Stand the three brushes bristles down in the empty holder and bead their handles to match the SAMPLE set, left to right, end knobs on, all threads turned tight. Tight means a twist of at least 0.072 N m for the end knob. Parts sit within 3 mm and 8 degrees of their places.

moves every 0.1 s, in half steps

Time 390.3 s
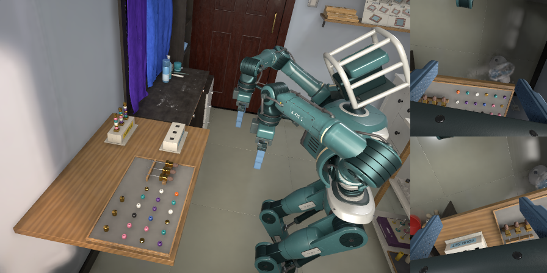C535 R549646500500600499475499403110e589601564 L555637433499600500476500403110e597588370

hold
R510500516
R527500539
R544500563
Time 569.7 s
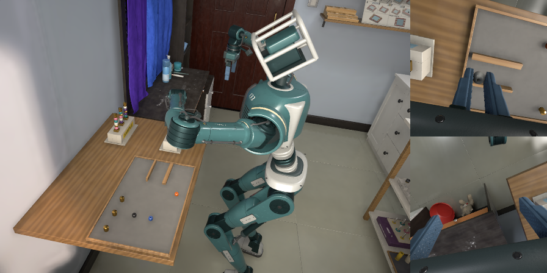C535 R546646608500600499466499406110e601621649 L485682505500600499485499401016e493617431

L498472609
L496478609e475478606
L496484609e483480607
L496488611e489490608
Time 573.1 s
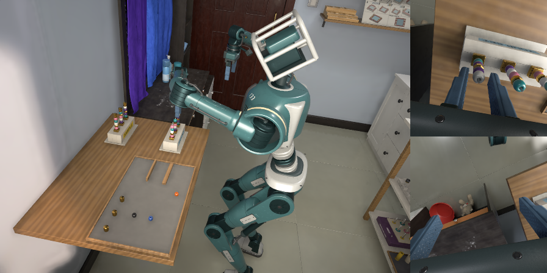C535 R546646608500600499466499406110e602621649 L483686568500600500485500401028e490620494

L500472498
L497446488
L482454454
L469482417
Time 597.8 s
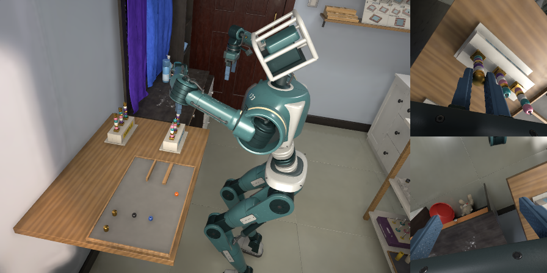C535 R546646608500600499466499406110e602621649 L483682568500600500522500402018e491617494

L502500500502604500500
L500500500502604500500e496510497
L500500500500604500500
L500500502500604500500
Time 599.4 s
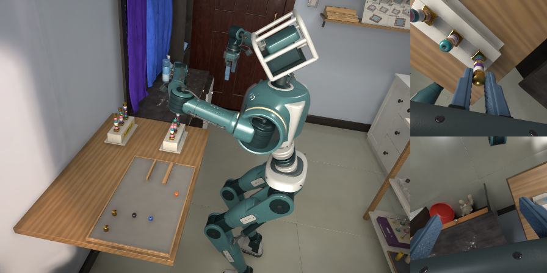C535 R546646608500600499466499406110e602621649 L483682568500600500477500597018e489626493

L500500500500604500500
L500500500500604500500
L500500500502604500500e498506500
L500500500502604498500
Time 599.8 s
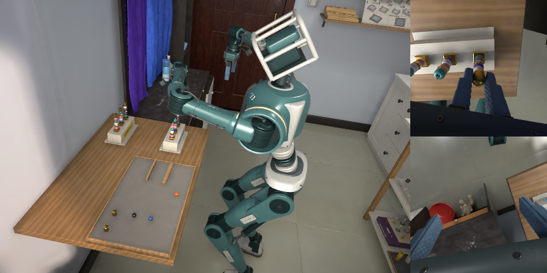C535 R546646608500600499466499406110e602620649 L483682567500600500552500585018e489627493

L502500500500604498500e500504502
L502500502500604500500
L500500502502596500500
L500500500502560498500
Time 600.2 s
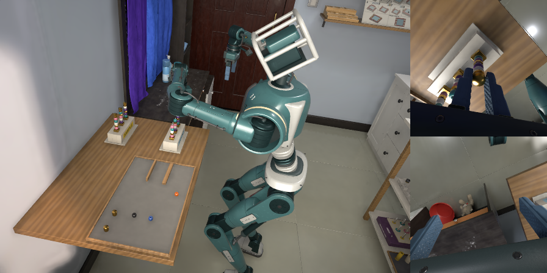C535 R546646608500600499466499406110e602620649 L483682568500600500595500530018e488629493

L500500500500522498500
L500500500500504500500e502490498
Le500494500
L500498500
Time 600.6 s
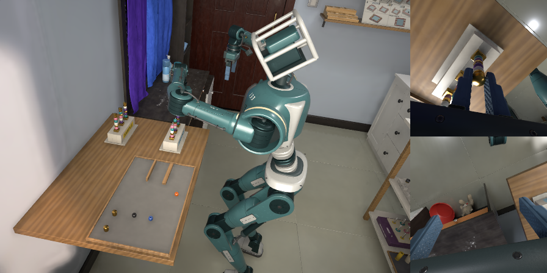C535 R546646608500600499466499406110e602621649 L483682568500600500597500526018e489628493

hold
hold
hold
L500500500500500500510
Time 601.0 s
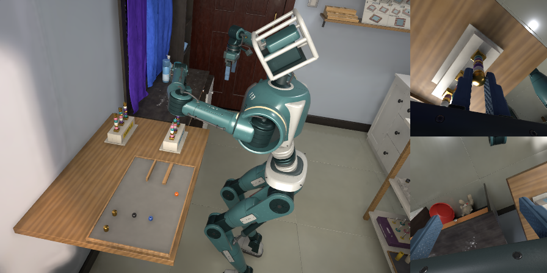C535 R546646608500600499466499406110e602620649 L483682568500600500597500526018e488629493

L500500500500500500507
hold
hold
L500500500500498500500
L500500500500468500500
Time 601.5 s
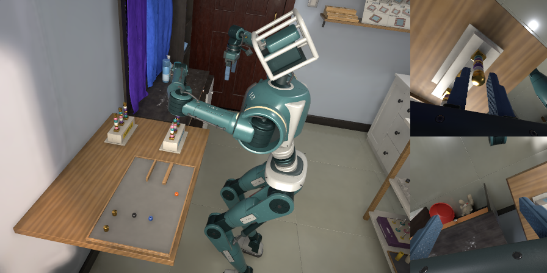C535 R546646608500600499466499406110e602620649 L483682568500600500596500527025e488629493

L500500500500428500500
L500500500500404500500e502490498
L500500500498396500500
L500498500498396500500
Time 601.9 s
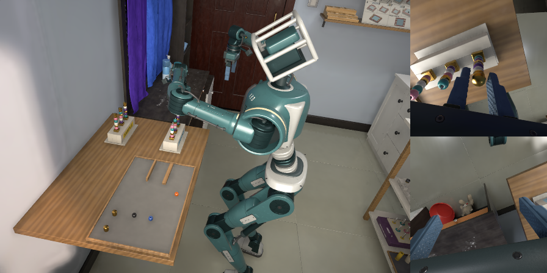C535 R546646608500600499466499406110e601621649 L483682568501600500561500579025e489627493

L500498500500396502500
L500500498500396502500e500488496
L500502500500396500500
L500500500498396500500
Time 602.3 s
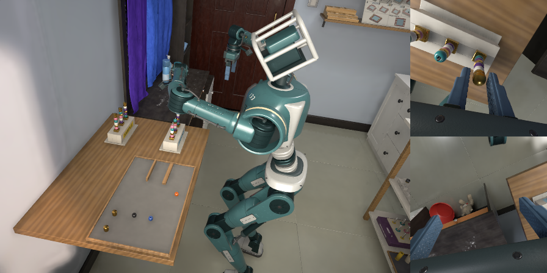C535 R546646608500600499466499406110e602621649 L483682568500600501487499599025e489626493

L500500500498396500500
L500500500500396500500e502488498
L500500500500396500500
L500500500500396500500
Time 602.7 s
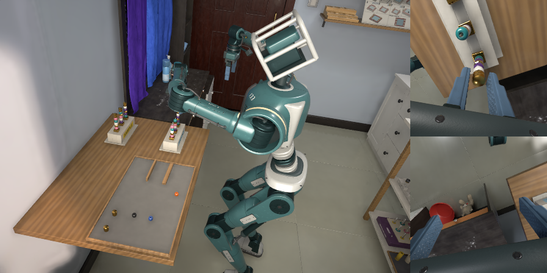C535 R546646608500600499466499406110e602621649 L483682568500600500421500561025e489624493

L500500500500396500500
L500500500498396500500e502490504
L500500500498396500500
L500500500500396502500e502488502
